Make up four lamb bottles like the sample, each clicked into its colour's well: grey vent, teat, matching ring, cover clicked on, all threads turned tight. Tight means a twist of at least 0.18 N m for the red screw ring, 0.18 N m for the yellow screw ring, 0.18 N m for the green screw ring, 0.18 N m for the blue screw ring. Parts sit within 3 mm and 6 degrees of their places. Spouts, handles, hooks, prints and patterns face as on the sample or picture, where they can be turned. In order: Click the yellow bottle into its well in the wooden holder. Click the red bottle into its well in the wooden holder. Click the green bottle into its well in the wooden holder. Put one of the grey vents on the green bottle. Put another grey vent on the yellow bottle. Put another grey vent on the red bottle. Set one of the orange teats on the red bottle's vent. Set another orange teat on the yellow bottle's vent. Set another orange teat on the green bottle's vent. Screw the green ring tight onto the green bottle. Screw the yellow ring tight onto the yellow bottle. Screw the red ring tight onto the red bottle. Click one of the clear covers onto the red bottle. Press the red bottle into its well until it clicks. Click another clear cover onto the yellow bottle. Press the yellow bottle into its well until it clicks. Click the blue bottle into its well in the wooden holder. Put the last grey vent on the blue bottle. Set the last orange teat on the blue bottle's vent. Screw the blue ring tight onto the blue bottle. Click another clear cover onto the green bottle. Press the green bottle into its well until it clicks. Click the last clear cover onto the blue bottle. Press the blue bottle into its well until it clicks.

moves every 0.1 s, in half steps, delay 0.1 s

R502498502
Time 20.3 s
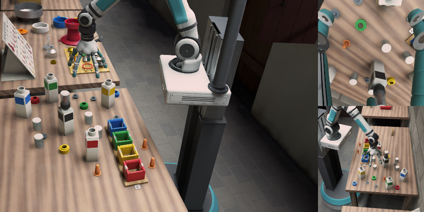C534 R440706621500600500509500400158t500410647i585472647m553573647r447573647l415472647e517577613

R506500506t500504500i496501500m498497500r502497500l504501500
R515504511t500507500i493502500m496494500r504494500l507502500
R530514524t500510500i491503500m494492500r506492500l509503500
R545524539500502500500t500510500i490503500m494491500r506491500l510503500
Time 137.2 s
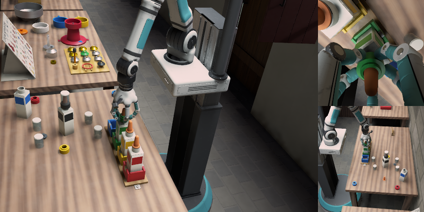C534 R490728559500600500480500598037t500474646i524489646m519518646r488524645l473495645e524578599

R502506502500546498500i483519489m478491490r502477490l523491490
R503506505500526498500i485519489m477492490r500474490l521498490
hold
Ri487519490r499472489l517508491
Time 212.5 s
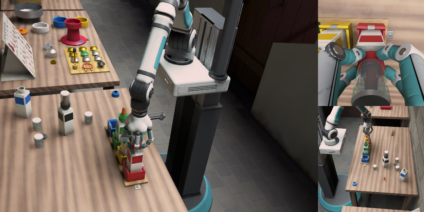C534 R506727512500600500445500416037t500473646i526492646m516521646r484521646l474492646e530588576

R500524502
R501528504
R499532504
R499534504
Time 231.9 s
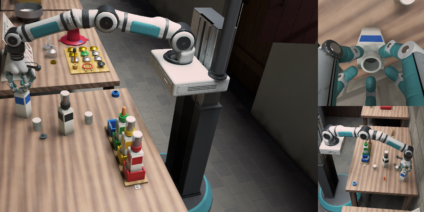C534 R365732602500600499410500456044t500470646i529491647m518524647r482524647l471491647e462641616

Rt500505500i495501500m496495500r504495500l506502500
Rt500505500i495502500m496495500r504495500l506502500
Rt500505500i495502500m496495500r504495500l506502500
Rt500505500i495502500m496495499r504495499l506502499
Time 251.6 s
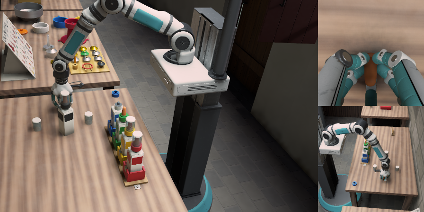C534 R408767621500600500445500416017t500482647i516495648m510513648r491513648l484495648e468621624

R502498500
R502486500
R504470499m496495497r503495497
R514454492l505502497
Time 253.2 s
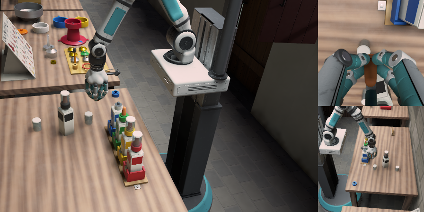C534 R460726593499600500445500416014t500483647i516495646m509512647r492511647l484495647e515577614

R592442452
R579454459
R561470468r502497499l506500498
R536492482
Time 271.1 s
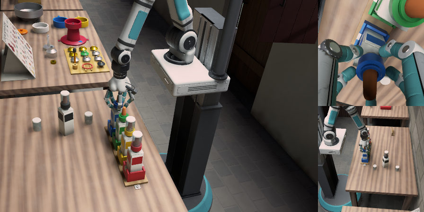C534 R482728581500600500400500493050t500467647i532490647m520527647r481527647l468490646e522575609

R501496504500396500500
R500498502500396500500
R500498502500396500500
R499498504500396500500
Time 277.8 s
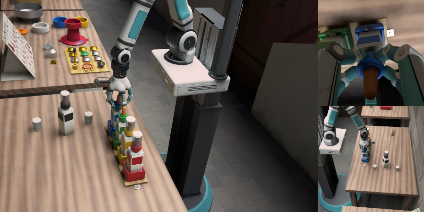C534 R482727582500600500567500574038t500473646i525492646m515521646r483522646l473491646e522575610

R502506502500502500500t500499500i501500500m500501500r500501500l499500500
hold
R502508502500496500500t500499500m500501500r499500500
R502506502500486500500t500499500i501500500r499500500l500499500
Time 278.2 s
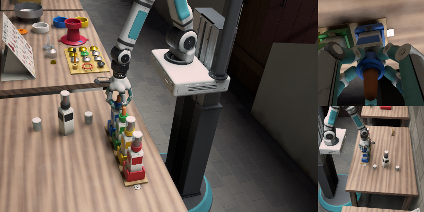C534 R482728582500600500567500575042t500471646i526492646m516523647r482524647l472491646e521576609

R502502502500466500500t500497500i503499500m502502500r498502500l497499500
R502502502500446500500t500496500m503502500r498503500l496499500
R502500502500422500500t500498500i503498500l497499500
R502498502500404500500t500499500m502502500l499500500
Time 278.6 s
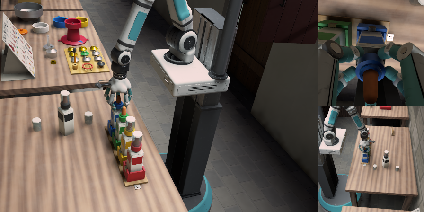C534 R482729582500600500533500594047t500468646i529491647m518525647r481526647l469490646e521576609

R502496502500396500500i502499500r500501500
R500496502500394500500
R500496502498396500500t500499500m500501500
R502496502498396500500
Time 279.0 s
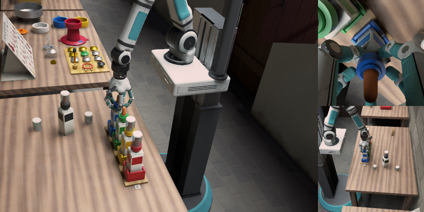C534 R482728582500600500456500590049t500468646i531490647m519526647r480527647l469490646e521576609

R501498504500394500500
R501498504500394500500
R502498502500396500500
R502496502500396500500
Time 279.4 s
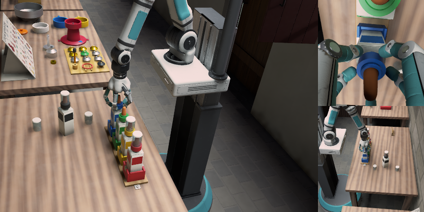C534 R482728582500600500405500531050t500467646i531490647m519527647r481527647l469490646e521575609

R500496502500394500500
R500498502500394500500
R501498504500396500500
R501496504500396500500
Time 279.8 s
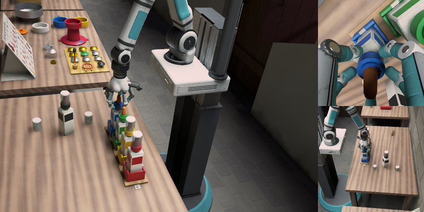C534 R482728582500600500416500445050t500467646i531490647m519527647r481527647l469490646e522575609

R502496502500396500500
R500498502500394500500
R500498502500394500500
R501496504500396500500
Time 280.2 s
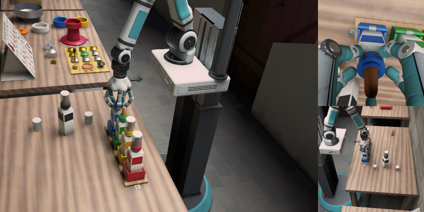C534 R482727582500600500481500402050t500467646i531490647m519527647r481527647l469490646e522575610

R502496502500400500500
R502498502500412500500
R500498502500432500500
R499498504500464500500
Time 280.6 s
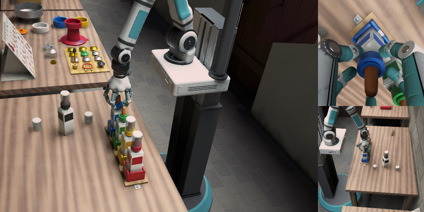C534 R482727582500600500539500408050t500467646i531490647m519527647r481527647l469490646e522575610

hold
R502498502
hold
R502498502498498500500t500502500i498500500m499498500r501498500l501500500
R500498502498492500500t500505500i495501500m497495500r503496500l504501500
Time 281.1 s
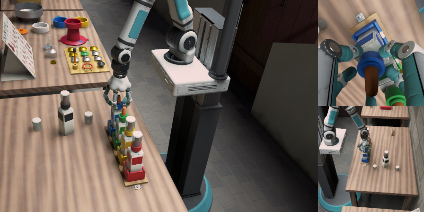C534 R482727582500600500541500409049t500467646i531490647m519526647r481527647l469490646e522575610

R499500504500490500500r503496500
Rt500505500i495502500m497495500r503496500l504501500
R502500502500506500500t500505500i495502500m499499500r502498500l504501500
R502500502500530500500t500502500i500501500r500500499l504501500
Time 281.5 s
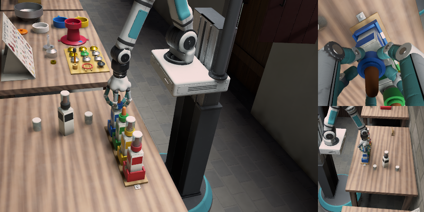C534 R482727582500600500543500410041t500472647i527491647m517523647r483523647l472491647e522575610

R502500502500556500500i498501499m498497499r502498499l501500500
R502502500500580500500t500507497i489504495m492489495r507490495l509503496
R502504502500596500500t500513494i481506491m488483491r512484492l516505492
R502504502500604500500t500516492i478508488m486481488r514481489l520507489
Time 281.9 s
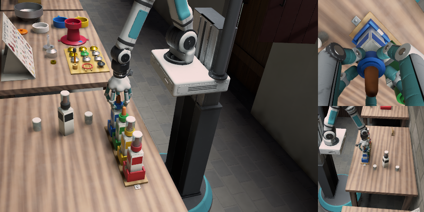C534 R482727582500600500498500400039t500473647i526491647m516522647r484522646l474491646e522575610

R502504502500606500500r513482489
R502504502500604500500l519506490
R502504502500604500500
R499504504500606500500
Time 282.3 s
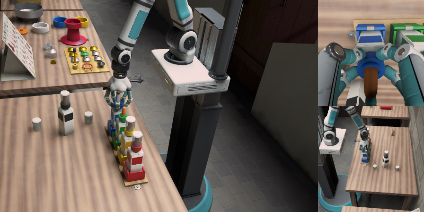C534 R482727582500600500421500439037t500473646i525491646m516522647r484522646l474492646e522575609

R499504504500606500500
R502504502500604500500
R501506504500604500500
R501506504500606500500i480508490r511482490l520504491
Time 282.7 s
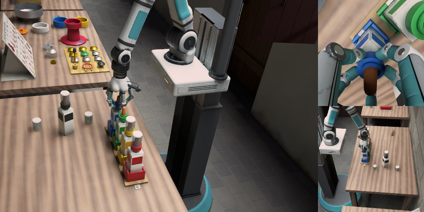C534 R482728582500600500401500513037t500473646i525490646m517520646r485523646l474493646e522575609

R501506504500606500500m484484489r510481490l520502491
R501506504500606500500i481511490
R501506504500606500500i481513489m482486489r507479490l521499490
R502506502500600500500i483516489m479489489r504478490l522496490
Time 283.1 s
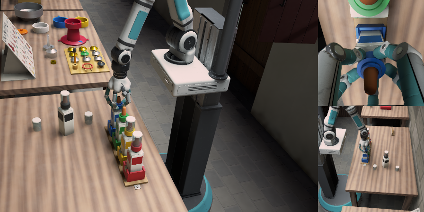C534 R482728582500600500432500573037t500474646i524487646m520518646r488524646l473496645e521575609

R502506502500584500500
R501506504498568500500i486520490m476491489r500474490l522494490
R503504505498552500500i489523492m475494491r497472490l524490490
R503504505500536500500i491525492m473497491r495471490l525486490
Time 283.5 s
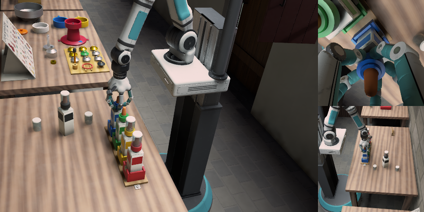C534 R482728581500600500481500598037t500474646i519483644m522514645r493527645l473499645e521575609

hold
hold
hold
Rt500508496i492512495m485496495r502485494l514498494
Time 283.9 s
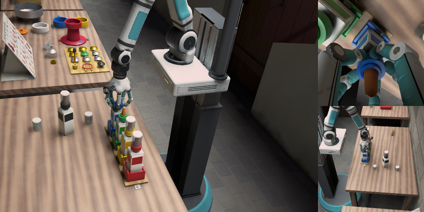C534 R482728581500600500489500599037t500474646i519484645m522514645r490526646l473497645e521575609

Rt500501500i499501500m499500500r501499500l502500500
Rt500499500i500499500m501500500r501501500l500501500
Ri501500500m500501500l499500500
Rt500499500i501501500m499501500r499500500
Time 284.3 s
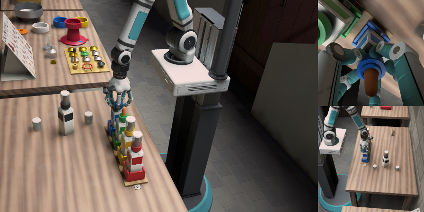C534 R482728581500600500491500600040t500473646i520482645m525514645r491528646l472498646e521575609

Ri501501500m499502500r499500500l499499500
Rt500496500i505501500m501505500r496503500l496498500
R501502504t500490500i512500501m501513501r491505500l492494501
Rt500487500i517500501m503517501r489505501l491492501
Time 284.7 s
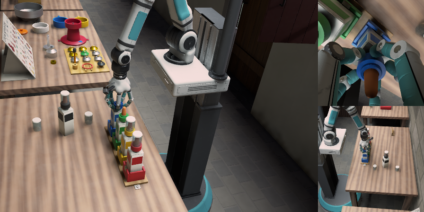C534 R482729582500600500492500600045t500470646i523482645m525517645r489529646l469497646e521576609

Rt500492500i515505501m499514501r491503501l494493501
Ri508505500m498507500r494501500l498495500
Ri502505500m497502500r497500500
hold
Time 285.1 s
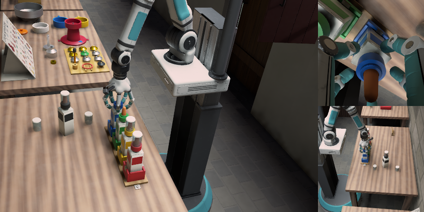C534 R482729582500600500492500600063t500460646i538486646m524532646r478532647l463489647e521576609

hold
Rr499500500
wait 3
R502494502
R502482502500498500500
R501458504500496500500
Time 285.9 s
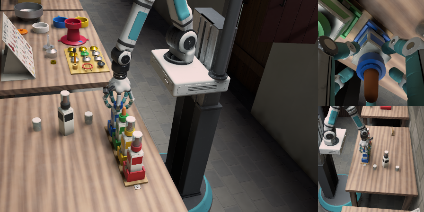C534 R482727582500600500492500600063t500460646i538488646m523531646r477532647l463488646e522575610

R501430504
R499416504500498500500
R495418505500492500500
R482440511500478500500
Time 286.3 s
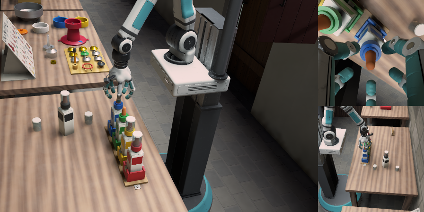C534 R481709582499600500486500599063t500460646i538488646m523531646r477532647l463488646e536570619

R462476520500458498500
R445506525500440498500
R433524531500428500500
R429530534500420500500
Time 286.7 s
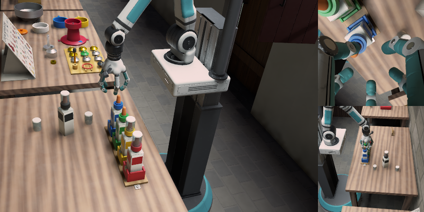C534 R469711588500600500442501581063t500460646i538488646m523531646r477532647l463488646e531571619

R428532536500416502500
R428532536500416502500
R431532534500416502500
R435536531500416502500
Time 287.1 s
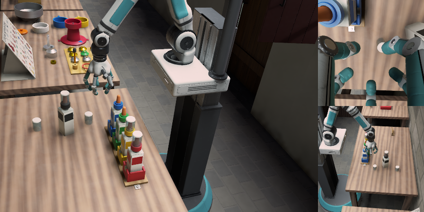C534 R455718594500600499408501538063t500460646i538488646m523531646r477532647l463488646e516576616

R446544527502416502500
R462554521502416502500
R477566514500416502500
R489574506500416500500
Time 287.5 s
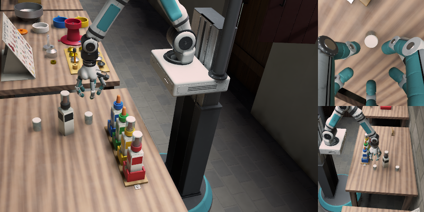C534 R445730599500600500403500476063t500460646i538488646m523531646r477532647l463488646e501584615

R497578504500418500500
R502576502500424502500
R502566502500434502500
R502548500500450502500
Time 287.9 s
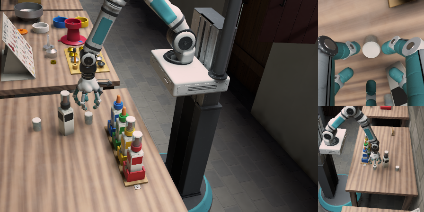C534 R445748599500600500435500424063t500460646i538488646m523531646r477532647l463488646e490593612

R502530500500468502500
R502516502500482500500
R502506502500492500500
hold
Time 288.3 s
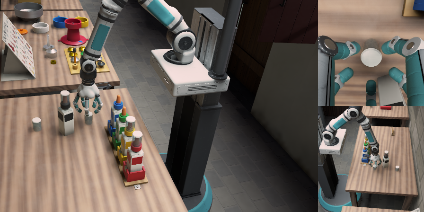C534 R445751599500600500445500416063t500460646i538488646m523531646r477532647l463488646e487597611

hold
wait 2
R502506502t500503500i498501500m498499500r502497500l503501500
R502516500t500505500i496501500m497497500r503496500l504501500
R502530500r503496500l504501500
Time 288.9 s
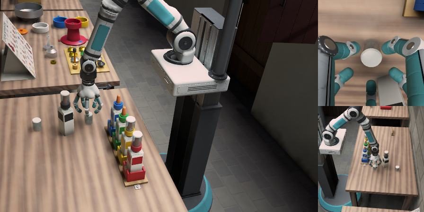C534 R445752599500600500445500417061t500462646i537488646m523531646r478531647l464488646e485598610

R502540500t500504500i496501500m498497500r503496500l504501500
R502542502t500504500i496501500m498497500r503496500l504501500
R502540502t500504500m498497500r503496500l504501500
R500532502t500504500i496501500m498497500r503496500l504501500
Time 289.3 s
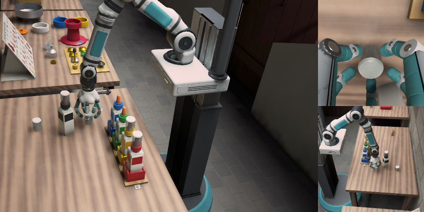C534 R445761599500600500445500417050t500467646i532489646m520528646r481527647l469490646e480605609

R502522502t500504500i496501500m498497500r503496500l504501500
Rt500504500m498497500r503496500l504502500
Rt500504500i496501500m498497500r503496500l504502500
Rt500504500i496502500m498497500r503495500l504502500
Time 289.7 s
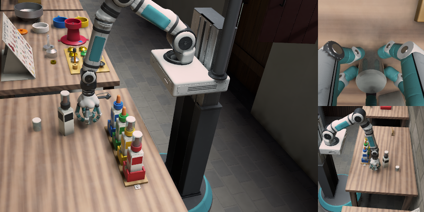C534 R445765599500600500445500417040t500472646i528490646m518524646r484522647l473491646e478607608

Rt500504500m498497500r503495499l505501500
Rt500499500i496502500m498497500r500499499l505501500
R502488500t500499500i501500500m498497500l500499500
R502470500t500504498i495501498m498497498r504494497l505502497
